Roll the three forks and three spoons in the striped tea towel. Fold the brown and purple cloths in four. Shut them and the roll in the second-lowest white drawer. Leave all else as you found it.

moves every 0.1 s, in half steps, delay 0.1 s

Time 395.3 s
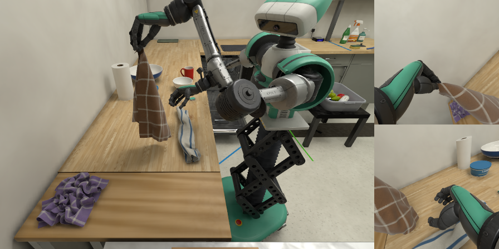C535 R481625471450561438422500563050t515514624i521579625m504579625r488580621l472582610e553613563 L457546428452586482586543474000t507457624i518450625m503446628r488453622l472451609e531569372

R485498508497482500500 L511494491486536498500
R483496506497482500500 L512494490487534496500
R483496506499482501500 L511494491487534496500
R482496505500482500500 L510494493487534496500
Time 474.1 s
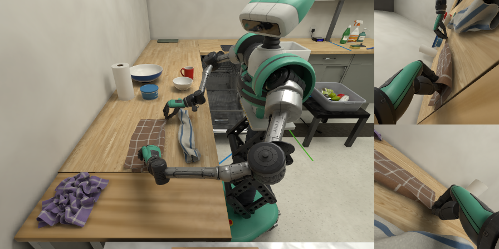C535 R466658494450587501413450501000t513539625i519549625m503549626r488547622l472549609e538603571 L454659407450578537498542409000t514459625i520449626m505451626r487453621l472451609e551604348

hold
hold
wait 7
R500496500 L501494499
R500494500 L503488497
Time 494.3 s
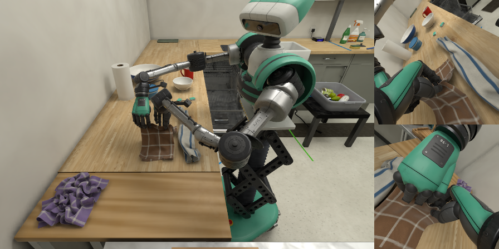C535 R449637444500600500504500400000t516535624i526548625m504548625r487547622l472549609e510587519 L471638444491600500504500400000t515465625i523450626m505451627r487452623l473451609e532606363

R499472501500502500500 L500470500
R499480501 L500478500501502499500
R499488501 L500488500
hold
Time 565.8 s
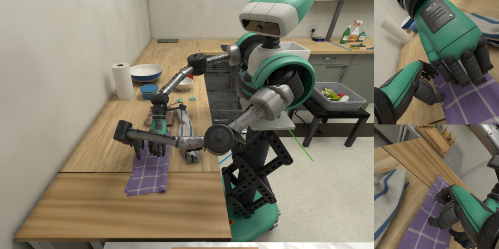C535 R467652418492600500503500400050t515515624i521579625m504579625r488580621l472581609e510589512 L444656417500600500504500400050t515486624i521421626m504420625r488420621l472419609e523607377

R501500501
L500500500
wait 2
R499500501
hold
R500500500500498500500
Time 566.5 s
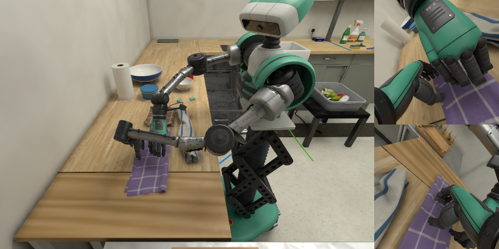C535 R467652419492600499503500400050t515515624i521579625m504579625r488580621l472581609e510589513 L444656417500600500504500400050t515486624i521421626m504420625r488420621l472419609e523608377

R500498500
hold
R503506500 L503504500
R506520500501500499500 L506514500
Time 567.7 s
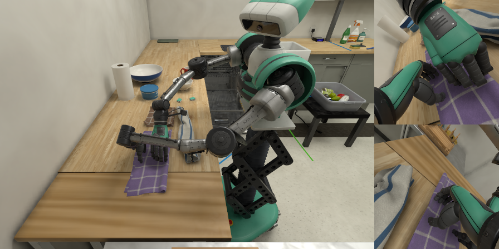C535 R469659418495600500504500400050t515515624i521579625m504579625r488580621l472581609e512593511 L445661417500600500504500400050t515486624i521421626m504420625r488420621l472419609e524610377

R500504500 L501504501
R500506500 L500506500
R500508500 L500508500
R500508500 L500508500
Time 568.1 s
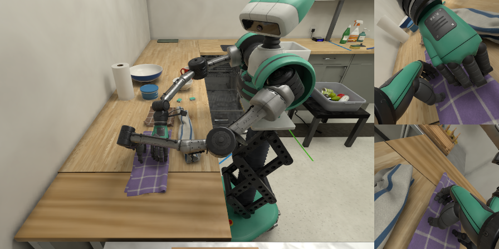C535 R469660418495600500504500400050t515515624i521579625m504579625r488580621l472581609e512594511 L445662417500600500504500400050t515486624i521421626m504420625r488420621l472419609e524610377

R500508500 L500508500
R499510501 L500508500
L501510499
Li500499500m501500500
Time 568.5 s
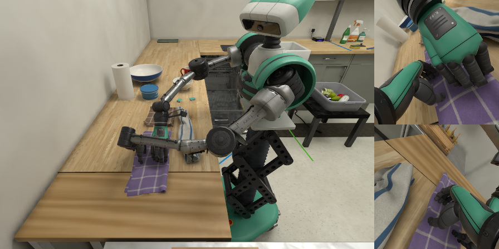C535 R469661418494600499504500400050t515514624i521579625m504579625r488580621l472581609e512594510 L445663417500600500504500400050t515486624i521422625m504421625r488420621l472419609e524610378

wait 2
Lm500499501
Lt500499501i500498500
Ri500501501
hold
Rt500506500i500495500m500495500r500495500l500494500 Lt500495500i500505500m500505500r500505500l500506500
Ri500494500 Li500505500
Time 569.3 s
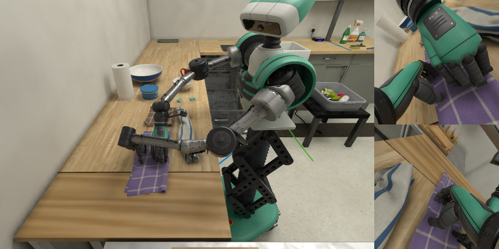C535 R469661418494600499504499400050t515514624i521579626m504579625r488580621l472581609e512594510 L446663417499600500504500400050t515486625i521420625m504421625r488420621l472419609e524610378

Rm500495500r500495500l500494500 Li500505500m500505500r500505500l500506500
Rt500505500i500494500m500495500r500495500l500494500 Lt500495500i500505500m500505500r500505500l500506500
Rt500505500i500494500m500495500r500495500l500494500 L499508499t500494500i500505500m500505500r500505500l500506500
Rt500505500i500494500m500495500r500495500l500495500 Li500505500m500505500r500505500l500505500
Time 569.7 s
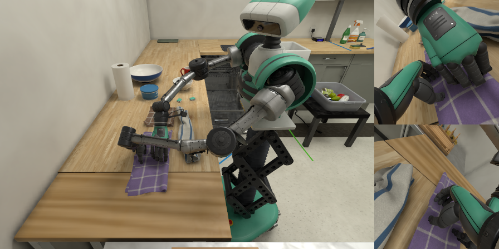C535 R469661418494600499504499400040t515519625i521575626m504572625r488573621l472573609e512594510 L446663417499600500504500400043t514484625i521426625m504427625r488427621l472427609e524610378

Rt500505500i500493500m500495500r500496500l500495500 Lt500494499i500505500m500505500r500505500l500505500
Rt500505500i500493500m500495500r500495500l500495500 L500510500t500493499i500505500m500505500r500505500l500505500
R500510503t500506499i500493499m500495500r500496500l500495500 Li500505500m500505500r500505500l500505500
Rt500506499i500492499m500495500r500496500l500495500 Lt500495500i500505500m500505500r500505500l500505500
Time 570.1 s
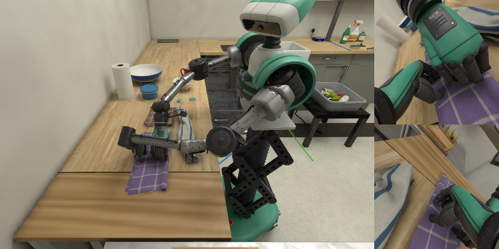C535 R469661418494600499504499400030t515523625i521569626m504566625r488567621l472566609e512594510 L445663417500600500504500400031t514478624i521432625m504433625r488434621l472434609e524610378

Rt500506500i500493500m500495500r500496500l501495500 Lt500496500i500505500m500505500r500505500l500505500
Rm500495500r500496500l501495500 Lt500496500i500505500m500505500r500505500l500505500
Rt501504500i500494500m500495500r500496500l500495500 Lt500495500i500505500m500505500r500505500l500505500
Rt501505500i500493499m500495500r500495500l500495500 Lt500495500i500505500m500505500r500505500l500505500
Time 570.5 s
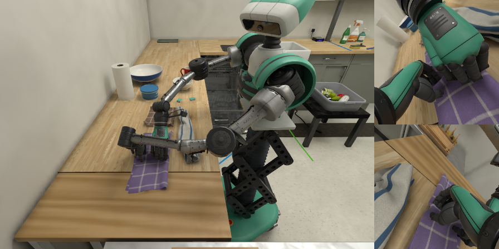C535 R469661418494600499504499400018t515529625i521563626m504560625r488562621l473560609e512594510 L445663417500600500504500400022t514475624i521437625m504439625r488440621l472440609e524610378

Rt500506500i500492499m500495500l500495500 Lt501494500i500506500m500505500r500505500l500505500
Rt500506500i500493500m500495500r500495500l500495500 Lt500494500i500506500m500505500r500505500l501505500
Rt500507500i500494500m500495500r500495500l500495500 Lt500494500i500506500m500505500r500505500l501505500
Rt500508499i500493499m500495499r500495500l500495500 L500510494t500494500i500507500m500505500r500505500l500505500
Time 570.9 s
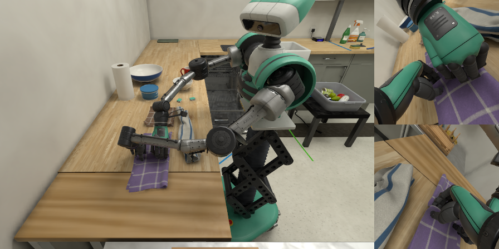C535 R469661418494600499504499400008t515533625i521557626m504554626r488557622l472554609e512594510 L445662417500600500504500400011t515469625i521442626m504444625r488446622l472446609e524610378

Rt500508499i501498499m500494500r500495500l500496500 Lt500493500i500502499m500505500r500505500l500504500
Rt500504499m500494500r500495500 Lt500493500m500506500r500505500
Rt501509498i500494499m500498499r500494500 Lt500492499m500506499
R497510503t502517495i499489497m500496497 Lt501492498i500506499m500502499
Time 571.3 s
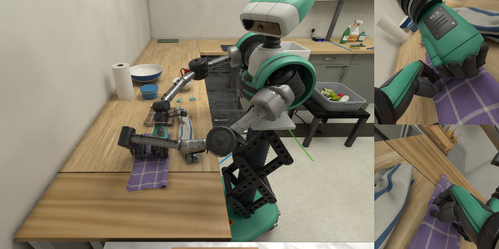C535 R469661418494600499504500400005t514534626i521555626m504551627r488550622l472549609e512594510 L445662417500600500504501400004t515465626i521445626m504449626r487452622l472451609e524610378

Rt503526491i499485495m501494496 Lt502483494i499512497m500504497
Rt503528489i499485494m501492496 Lt503475490i499516495m501506496
Lt503473489i498516494m501507496
hold
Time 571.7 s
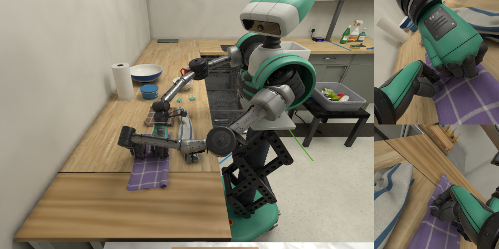C535 R469661418494600499504500400001t515536625i523552626m504552626r488548622l472549609e512594510 L445662417499600500504500400001t515464625i522447626m504449625r488453622l472451609e524610378

L500510494
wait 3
R500512500
hold
R500510503
hold
hold
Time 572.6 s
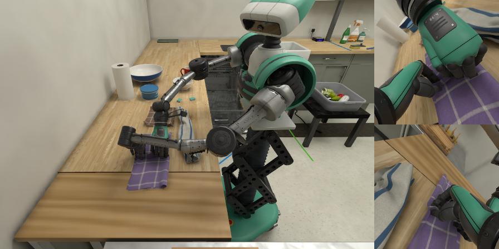C535 R469661418494600499504500400001t515536625i523552626m504552626r487548622l472549609e512594510 L446662417500600500504500400000t514464625i518448626m504449625r488453622l472451609e524610378

hold
hold
L498508496
R500512500
L498510496
hold
R500510500
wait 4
R500502500 L498504493
R500494500e500504506 L498494493
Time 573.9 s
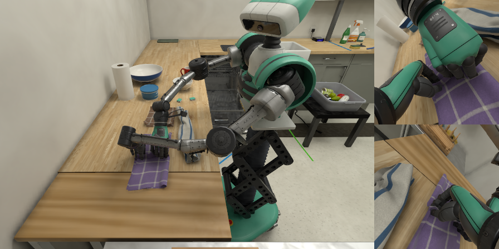C535 R469661418494600500504500400001t515536625i523551626m504552626r487548622l472549609e512594510 L446662417500600500504500400000t514464625i518448626m504449625r488453622l472451609e524610378

R500482500500502500500e499504510 L497482494
R500472500e498496509 L498470496500502500500
R501464499e496486507 L501464499
R500464500500502500500 L501464499
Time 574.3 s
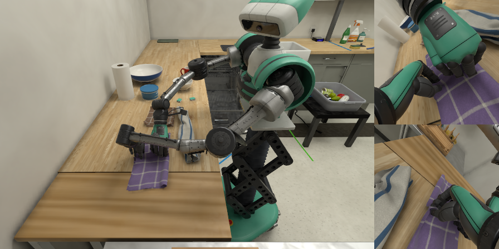C535 R469658418494600500503500400001t515536625i523551626m504552626r487548622l472549609e512594512 L445659416500600500503500400000t514463625i518447626m504449625r488453622l472451609e524609377

R500466500 L501464499500502500500
R499466499501502501500 L497464497
R501472499 L499472499
R501478499 L499480499
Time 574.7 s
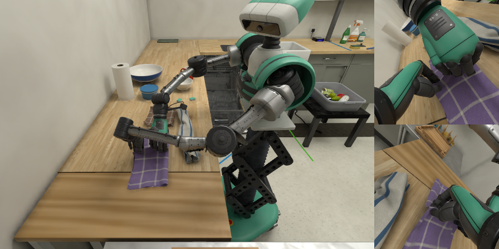C535 R468650418494600500502500400001t515536625i523551626m504552626r487548622l472549609e511591513 L445652416500600500502500400000t514463625i518447626m504449625r488453622l472451609e523607375

L501488499
hold
hold
hold
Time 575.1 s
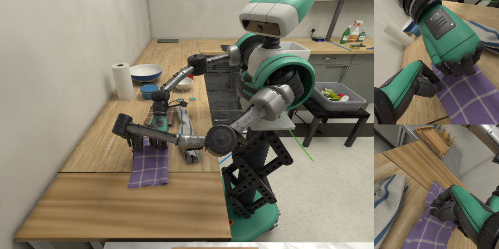C535 R469648418493600500502501400001t515536625i523551626m504552626r487548622l472549609e510589513 L445649416500600500502500400000t514463625i518447626m504449625r488453622l472451609e523606375

hold
hold
R503498500
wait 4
R500492500 L500492500
R500482500 L500482500499502501500
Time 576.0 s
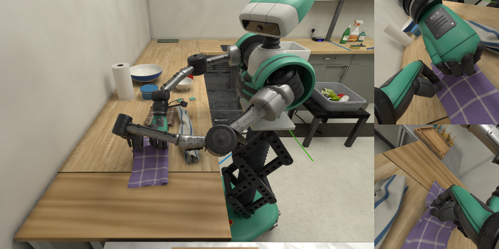C535 R469648418493600500502501400001t515536625i523551626m504552626r487548622l472549609e510589513 L445649416500600500502500400000t514463625i518447626m504449625r488453622l472451609e523606375

R503470500 L501470499
R503464500499502501500 L503464500
R503462497 L503460500
R500462497 L503460497500502500500
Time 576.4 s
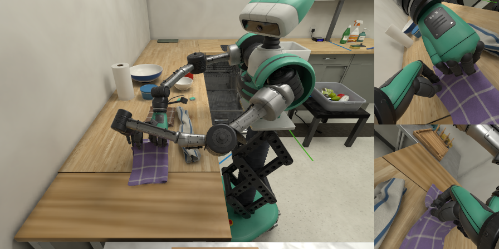C535 R469642418493600500502500400001t515536625i523551626m504552626r487549622l472549609e510587514 L445644416499600500501500400000t514463625i518447626m504449625r488453622l472451609e523605374

R501460496501502501500 L501460496
R501460496 L501460496
R500460494e499472499 L503460497499502501500
R500462494499500501500 L503460497
